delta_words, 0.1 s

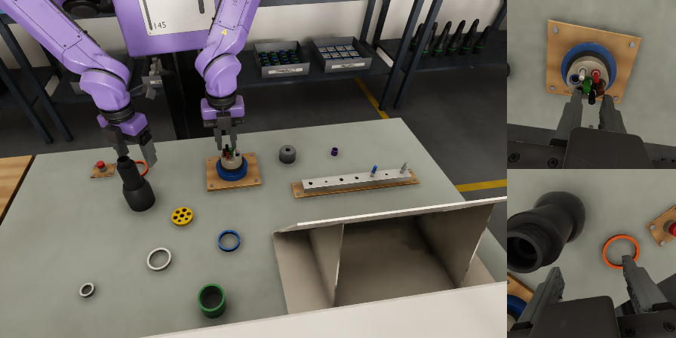R -293 510 534, 0 100 0, -93 0 37, 74. L -77 511 579, 0 100 0, -99 0 -13, 24. Base. Camera 601, -1 72 69, 100 2 0

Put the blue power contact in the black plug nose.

R right 0 L up 5 B500500500
